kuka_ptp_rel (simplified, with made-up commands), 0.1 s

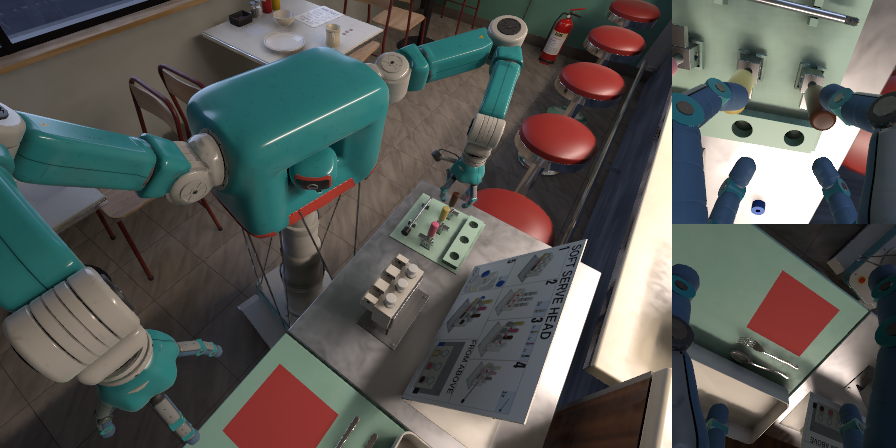R joints -7 136 8 97 -45 83 99, 359 -477 1199, 0 0 -100, 0 100 0, 126, tips 0 -73 123, 72 0 123, 0 72 123, -72 0 123. L joints 79 89 -85 137 -90 72 -135, 314 320 988, 1 -1 -100, -94 34 -1, 64, tips 0 39 123, 39 0 123, 0 -39 123, -39 0 123. Torso joints 491. Base. Camera 578 -403 1699, -44 43 -79, 66 75 4

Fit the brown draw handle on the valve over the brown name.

R: PTP_REL {A1 -0.06, A2 0.03, A3 0.03, A4 -0.02, A5 0.02, A6 -0.01, A7 -0.01}
L: PTP_REL {A1 -0.86, A2 1.52, A3 -0.19, A4 -0.11, A5 -0.13, A6 -0.70, A7 -4.90}
L: GRIP(63.7)
